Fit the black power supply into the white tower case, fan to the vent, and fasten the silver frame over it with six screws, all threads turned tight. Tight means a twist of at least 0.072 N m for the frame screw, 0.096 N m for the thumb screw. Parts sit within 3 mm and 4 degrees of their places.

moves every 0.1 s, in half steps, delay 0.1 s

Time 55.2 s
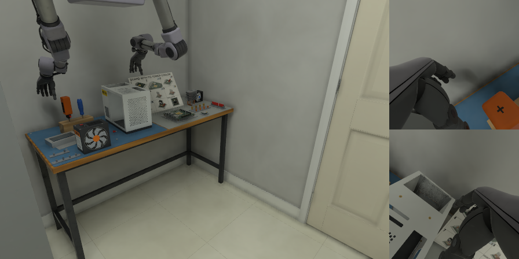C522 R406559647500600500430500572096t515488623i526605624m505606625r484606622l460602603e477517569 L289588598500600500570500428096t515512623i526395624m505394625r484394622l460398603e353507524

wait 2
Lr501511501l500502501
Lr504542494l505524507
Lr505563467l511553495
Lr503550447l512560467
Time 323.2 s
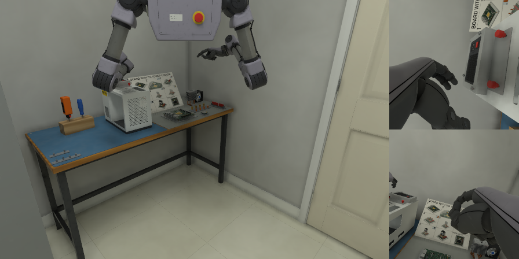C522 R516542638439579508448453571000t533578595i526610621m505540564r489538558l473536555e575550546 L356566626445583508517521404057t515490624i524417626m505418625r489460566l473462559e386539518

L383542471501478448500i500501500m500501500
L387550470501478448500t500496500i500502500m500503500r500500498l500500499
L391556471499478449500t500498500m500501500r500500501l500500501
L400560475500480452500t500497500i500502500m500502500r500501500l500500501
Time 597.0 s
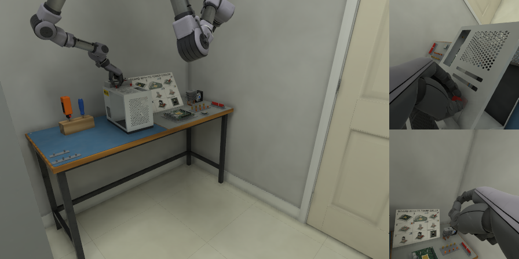C522 R508501581457579543502453588000t533578595i526610621m505540564r489538558l473536555e499508472 L376578631489598514402491482005t516464624i521443626m505444625r489460560l473462555e324493558

L500498500494556508500r500499497l500499498
L498498501492558508500
L498498501493546506500t499484494r500499498l500499498
L500498500497522503500t498484494i499510496m500507496r500499498
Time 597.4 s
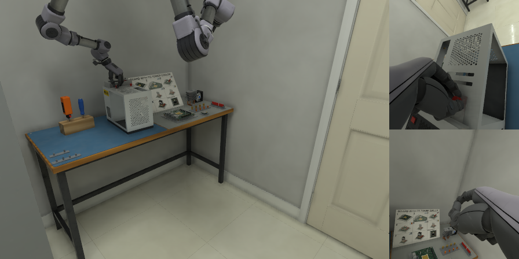C522 R508501581457579543502453588000t533578595i526610621m505540564r489538558l473536555e499508472 L376578631489598513403486520004t518463624i521443626m505445625r488459557l473461552e327494566

Lt497483493
Lt497481492i499512495m500508496r500499499l500499499
Lt497479491i499512495
Lt498489497i500506498m500504498
L500498500500502500500t500501500i500500501m500501500l500501501
Li500499500m500499500r500501500
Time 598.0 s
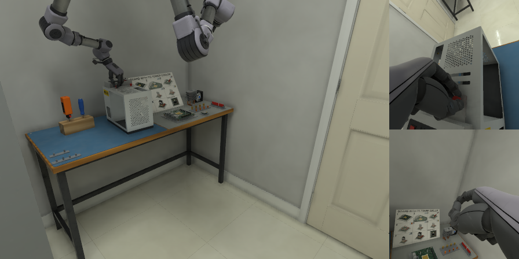C522 R508501581457579543502453588000t533578595i526610621m505540564r489538558l473536555e499508472 L376578631489598513404486523005t518464624i521442626m505445625r488458556l472460551e328495566

Lt500501500
Li500499499m500499499
Lt500501500m500499500
Lt499504500i500495500m500495500r500500501
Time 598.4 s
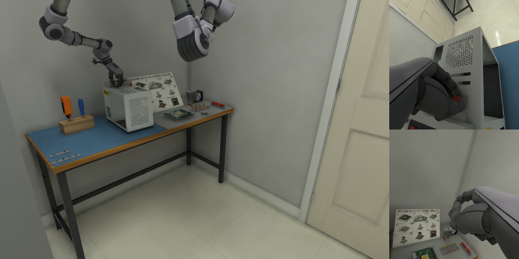C522 R508501581457579543502453588000t533578595i526610621m505540564r489538558l473536555e499508472 L376578631489598513404486523009t518466625i522441625m505442625r488458556l472461552e328495566

Lt498507500i501494500m500492500r500501505l500501503
Lt498505500m500492500r500500507l500501505
Lt498502500i500498500m500497500r500500506
Lr500501505l500501504
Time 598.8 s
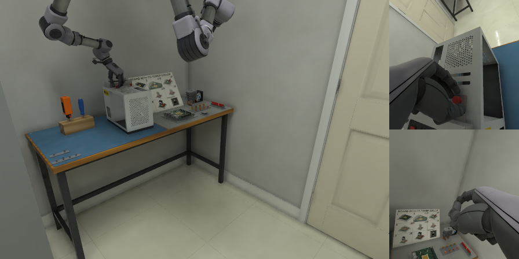C522 R508501581457579543502453588000t533578595i526610621m505540564r489538558l473536555e499508472 L376578631489598513404486523021t516471625i522435625m505435625r489459562l473462556e328495566

Lt499499500l500501503
Lr500501502
Lr500500501
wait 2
L500502500505458495500
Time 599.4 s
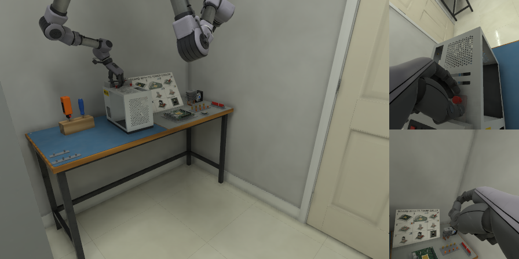C522 R508501581457579543502453588000t533578595i526610621m505540564r489538558l473536555e499508472 L376578631489598514403486521020t515471625i522435625m505436625r489460566l473463559e328495566

L500502500510416489500
L501502496510394485500
L506498498512400484500
L506498498510436489500
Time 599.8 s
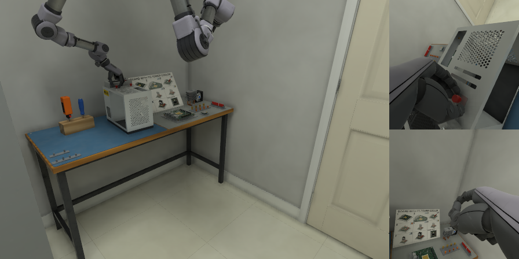C522 R508501581457579543502453588000t533578595i526610621m505540564r489538558l473536555e499508472 L376578631489599512409494460020t515471625i522435625m505436625r489460566l473463559e325494552

L501498498505476495500
L501498502502494499500
L500500500
hold
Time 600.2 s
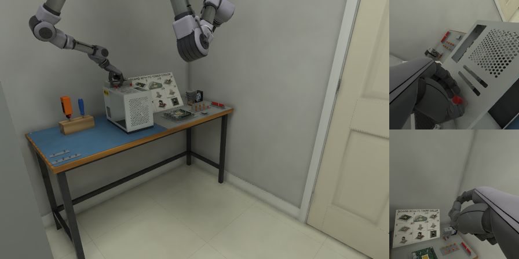C522 R508501581457579543502453588000t533578595i526610621m505540564r489538558l473536555e499508472 L376578631489599513414497450020t515471625i522435625m505436625r489460566l473463559e327495549

Lt500498500i500502500m500501500
Lt500495500i500505500m500504500
Lt500495500i499505500
Lt500495500i499506500m500504500
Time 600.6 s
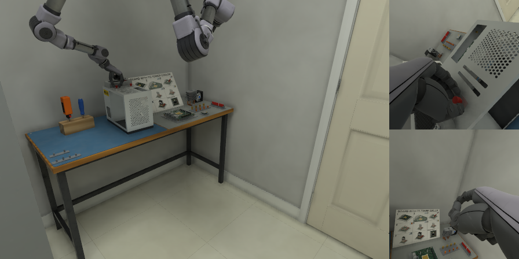C522 R508501581457579543502453588000t533578595i526610621m505540564r489538558l473536555e499508472 L376578631489599513414497450013t515467625i522439626m505439625r489460566l473463559e327495549

Lt500495500i499506500m500504500
Lt499500500i499506500m500504501
Lt500500499i500501499m500504500
Lt500498499i500502499m500501500
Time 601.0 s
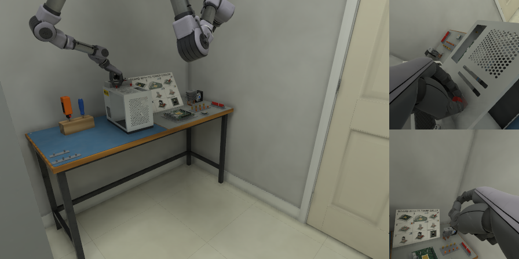C522 R508501581457579543502453588000t533578595i526610621m505540564r489538558l473536555e499508472 L376578631489599513414497450009t515467625i521443626m505443626r489460566l473463559e327495549

Lt501487497i499507498m500503498r500500499
Lt502481494i499511497m500506496r500500497l500500498
L500500500500504500500t502481494m500507496
L500500500499518502500t502483494r500500497l500500497
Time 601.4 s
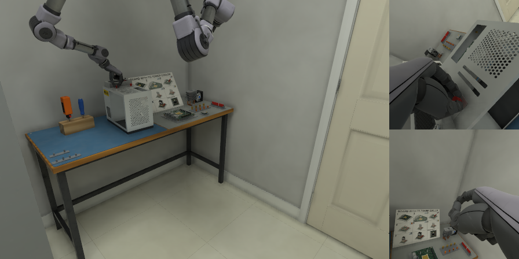C522 R508501581457579543502453588000t533578595i526610621m505540564r489538558l473536555e499508472 L376578631489599513413497450005t515464625i521444626m505443625r489460563l473463557e327495549

L499500502497536505500i499510496r500500497
L499500502496548507500l500500498
L498500501494554508500t501482494i499511496m500507497r500500497l500500498
L498500501492556508500t500480492i499512495m500508496l500500498
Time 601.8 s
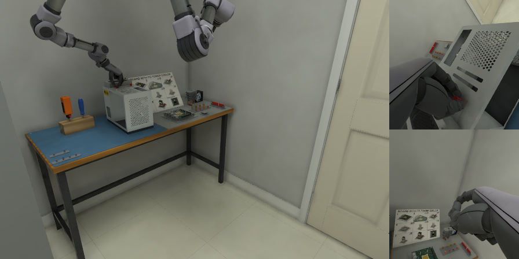C522 R508501581457579543502453588000t533578595i526610621m505540564r489538558l473536555e499508472 L376578631489598514402491484004t517463624i521443626m505444625r489460559l473463554e324493557

L498500501492556508500t500478491i499514494m500508496r500499497l500499498
L498500501494556508500t499478491i499515494m500509496l500499498
L498500501493552506500t498478491
L500500500495532503500m500508496r500499499l500499499
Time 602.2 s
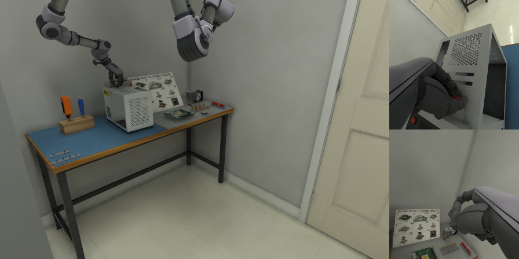C522 R508501581457579543502453588000t533578595i526610621m505540564r489538558l473536555e499508472 L376578631489599513403487521004t519463624i521443626m505445624r488459557l473462552e327494565

L499500498499512502500
hold
Lt496478491i499516494r500499499l500499499
L499500498498500501500t496483493i499512495m500505497
Lt499494498i500504499m500502499
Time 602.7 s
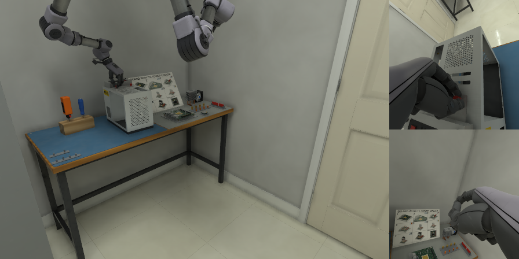C522 R508501581457579543502453588000t533578595i526610621m505540564r489538558l473536555e499508472 L376578631489598514404486523004t519463624i521442626m505445624r488458556l472461551e328495566

Lt500501500i500499500m500499500r500501501l500501501
hold
Lm500499500
Lt500501500i500499500m500499500
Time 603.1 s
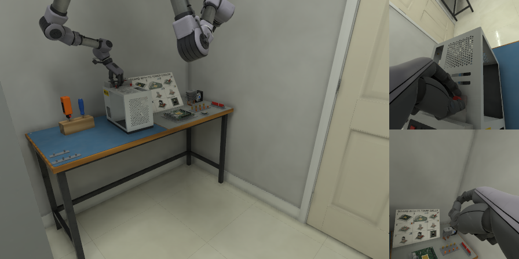C522 R508501581457579543502453588000t533578595i526610621m505540564r489538558l473536555e499508472 L376578631489599513404486523009t519465625i522440626m505442625r488458557l473461552e328495566

Lt500503500i500497500m500497500
Lt499507500i501492499m500493500r500501503l500500502
Lt498506500i501494499m500491500r500501505l500501504
Lt497503499i500497499m500495500r500501506l500501505
Lt497500500m500499501r500501505l500501505
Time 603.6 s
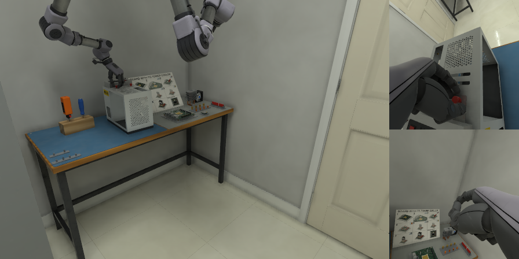C522 R508501581457579543502453588000t533578595i526610621m505540564r489538558l473536555e499508472 L375578631489599513404486523022t517471625i522434625m505434625r489460561l473462556e328495566

Li500501500m500501500r500500504
Lm500501500
hold
Lr500500501
L500500500502492499500
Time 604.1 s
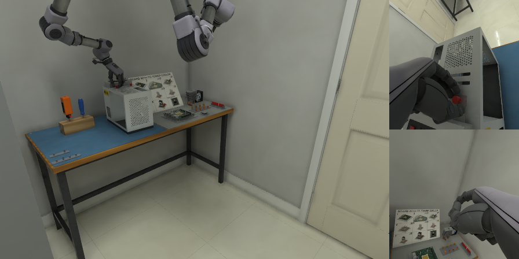C522 R508501581457579543502453588000t533578595i526610621m505540564r489538558l473536555e499508472 L376578631489599513404486523020t515471625i522435625m505435625r489460565l473463559e328495566

L500500500507452494500
L502502499510410489500
L501502498512392484500
L504500499514394484500
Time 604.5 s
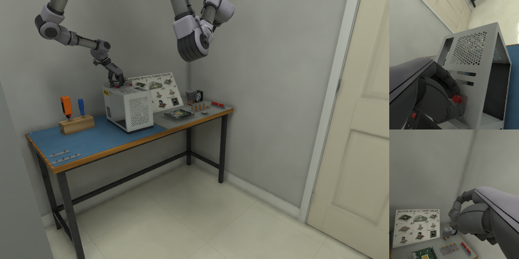C522 R508501581457579543502453588000t533578595i526610621m505540564r489538558l473536555e499508472 L375579631488598512404492472020t515471625i522435625m505435625r489460566l473463559e325494556

L504498499511422487500
L506498498507466494500
hold
hold
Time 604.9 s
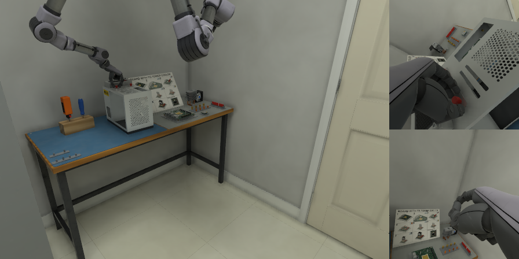C522 R508501581457579543502453588000t533578595i526610621m505540564r489538558l473536555e499508472 L376578631489599513419499441020t515471625i522435625m505435625r489460566l473463559e328497546

Lt500498500i500501500
Lt500495500i500504500m500504500
Lt500494500i500505500
Lt500494500i500505500m500505500
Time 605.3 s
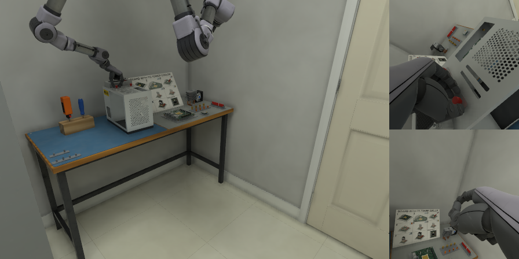C522 R508501581457579543502453588000t533578595i526610621m505540564r489538558l473536555e499508472 L376578631489598513419499441015t515468625i522438625m505437625r489460566l473463559e329497546

Lt500499500i500505500m500505500
Li500505500m500505500
Lt500500499i499505500m500505500
Lt500495498i500501499m500501499
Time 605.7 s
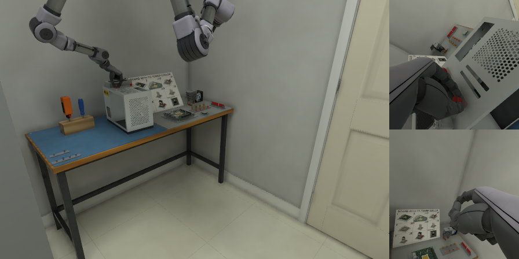C522 R508501581457579543502453588000t533578595i526610621m505540564r489538558l473536555e499508472 L376578631489598514419499441009t515467625i521443626m505443626r489460566l473463559e329497546

Lt501485496i500504498m500504498r500500498l500500499
Lt502477492i499508496m500507495r500500497l500500497
Lt503475491i499511496m500510495
L500498500498514501500t503477491r500500497l500500498
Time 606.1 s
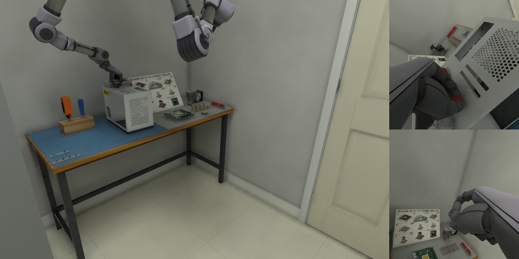C522 R508501581457579543502453588000t533578595i526610621m505540564r489538558l473536555e499508472 L376578631489598513419499441005t515464624i521443625m505443625r489460563l473463557e328497546

L500498500497532503500i499511496r500500497l500500498
L501498502497530505500m500511495l500500498
Lr500500497l500500498
L501498502498504501500
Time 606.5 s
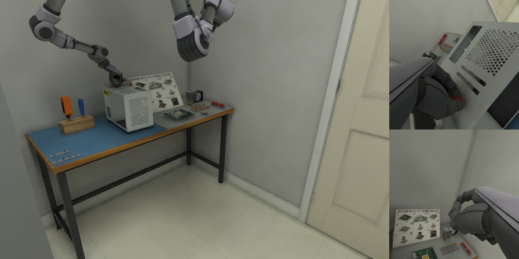C522 R508501581457579543502453588000t533578595i526610621m505540564r489538558l473536555e499508472 L376578631489598514411496456005t516463624i521444625m505443625r489460560l473463554e326495550

Lt502478491m500510495r500499497l500499498
hold
hold
L500500500499514502500r500499499l500499499
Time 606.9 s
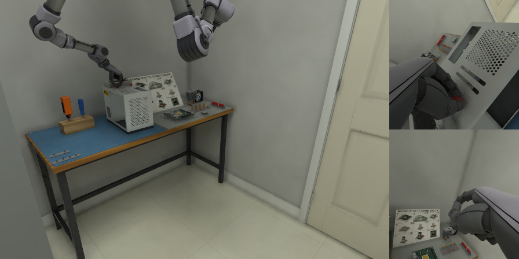C522 R508501581457579543502453588000t533578595i526610621m505540564r489538558l473536555e499508472 L376578631489599513410496456004t516463624i521444625m505443625r488459557l473462552e326495551

L500500500497532505500
L500498500497530503500
Lt500478491r500499499l500499499
L500500500500504500500
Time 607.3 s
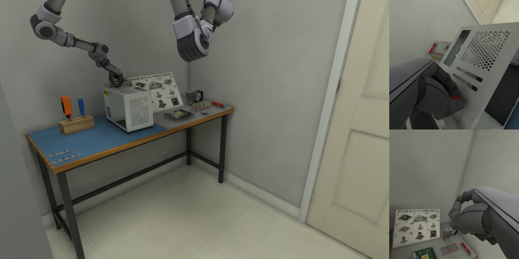C522 R508501581457579543502453588000t533578595i526610621m505540564r489538558l473536555e499508472 L376578631489599513404493472004t517463624i521444625m505444625r488458556l472461551e324493555

hold
hold
L500500500497518503500
L500498500495534505500
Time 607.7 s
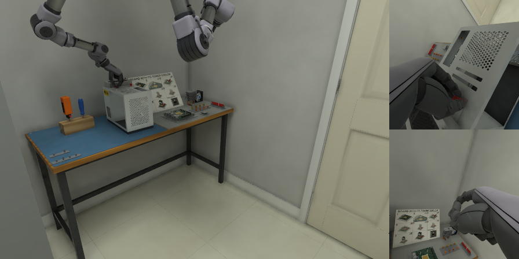C522 R508501581457579543502453588000t533578595i526610621m505540564r489538558l473536555e499508472 L376578631489598513403493476004t517463624i521444625m505444625r488457556l472460551e324493556

L500498500497528505500
L502498499499514502500t498479492i499512495
hold
hold
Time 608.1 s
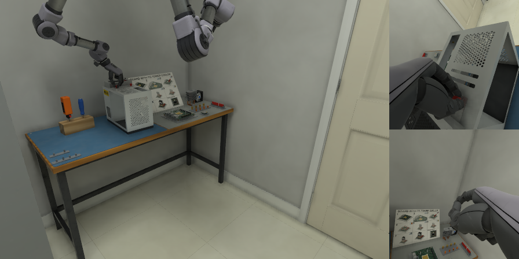C522 R508501581457579543502453588000t533578595i526610621m505540564r489538558l473536555e499508472 L376578631489598513401490489003t518462624i521443625m505444625r488457556l472460551e324493559

L500500500499518502500t496480491
L500500500497534505500
L500498500497528503500
hold
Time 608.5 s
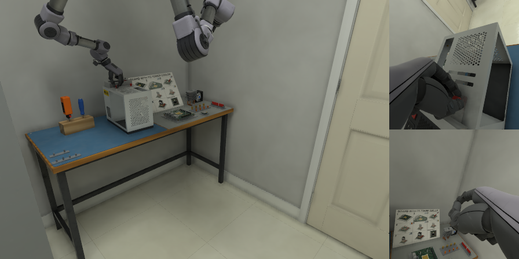C522 R508501581457579543502453588000t533578595i526610621m505540564r489538558l473536555e499508472 L376578631489598514401488505003t518462624i521443625m505445625r488457556l472460551e325493563

L502498499498504501500
hold
Lt495480492m500508496
L500498500500504500500
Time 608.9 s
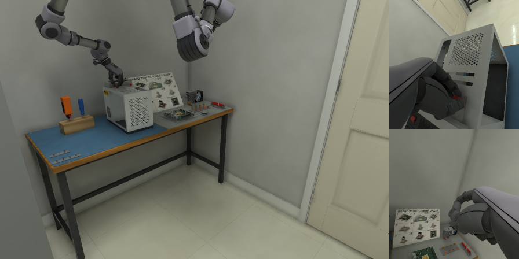C522 R508501581457579543502453588000t533578595i526610621m505540564r489538558l473536555e499508472 L376578631489599513401488506003t518462624i521443625m505445625r488457556l472460551e326493563

L500498500499520502500
L500498500497534505500
L500498500497528505500t494480492
hold
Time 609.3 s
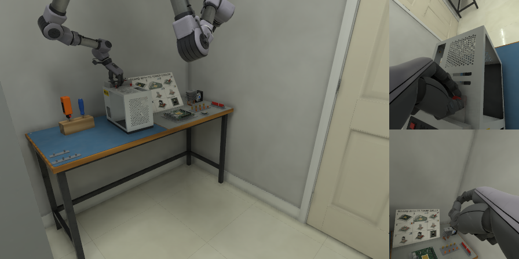C522 R508501581457579543502453588000t533578595i526610621m505540564r489538558l473536555e499508472 L376578631489598514403486522004t518463624i521443625m505445625r488457556l472460551e328494566

hold
L500500500497524503500
L500498500495542505500t493480491
L500498500495534505500
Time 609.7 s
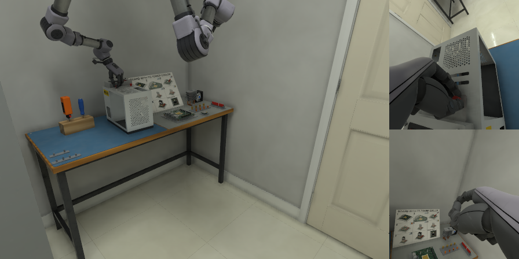C522 R508501581457579543502453588000t533578595i526610621m505540564r489538558l473536555e499508472 L375578631490599514408485536003t518463624i521443625m505445625r488457556l472460551e330496568

hold
hold
Lt503480492i499514494m500507496
L499498496501504502500t508481493i499515494m500507496
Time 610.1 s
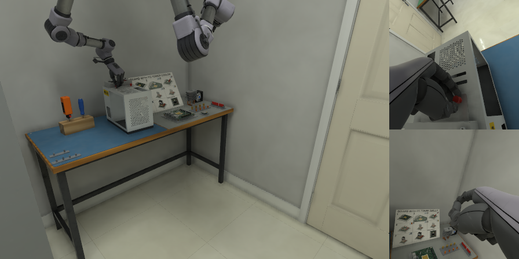C522 R508501581457579543502453588000t533578595i526610621m505540564r489538558l473536555e499508472 L376578632489599513411485542000t505460622i521443625m505447624r488457556l472460551e332497570

L497500497497524505500t511483495
L495500497495540505500
L495500497495532505500t511482494
hold
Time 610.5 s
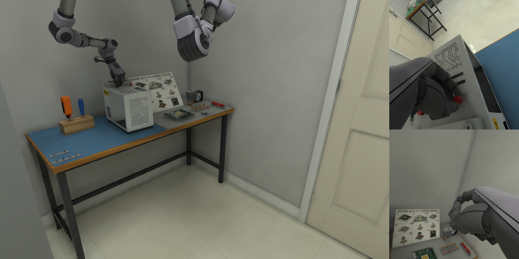C522 R508501581457579543502453588000t533578595i526610621m505540564r489538558l473536555e499508472 L376578632490599513421484559001t507461623i521442625m505448623r488457556l472460551e337499572

Lt511481493i499516494m500504498
L495500495
Lt509485495i499513495m500503499
Lt503495499i500504499m500501500
Lt499500500i500500499m500499500
Lt500501500i500499500
Lm500499500
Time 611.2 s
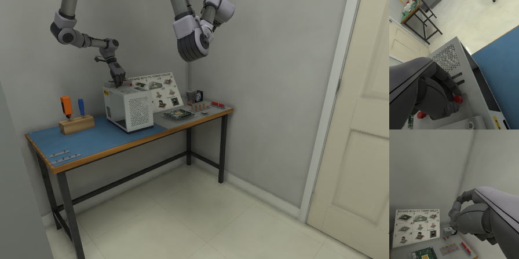C522 R508501581457579543502453588000t533578595i526610621m505540564r489538558l473536555e499508472 L376578632489599513422483560004t507463624i522440626m505447623r488457556l472460551e337499572

Lt501501500i500499500m500498500
Lt501503500i500498500m500496500
Lt503507500i501494499m500491500r500501503l500501502
Lt506508500m500490501r500501505l501502505
L498500501500500500500t506506500i500498499m500490501r500501505l501502506
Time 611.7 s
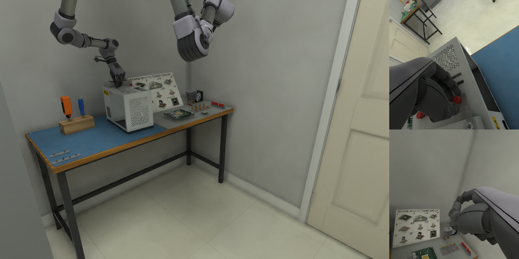C522 R508501581457579543502453588000t533578595i526610621m505540564r489538558l473536555e499508472 L375578631489599513422483560017t510469624i522435625m505438624r488458558l473461553e337499572

L500500500t504502500m500496501r500501505l500501505
Lt502500501m500500501r500501505l500500504
Lt501499501i500500501m500502501r500501504
hold
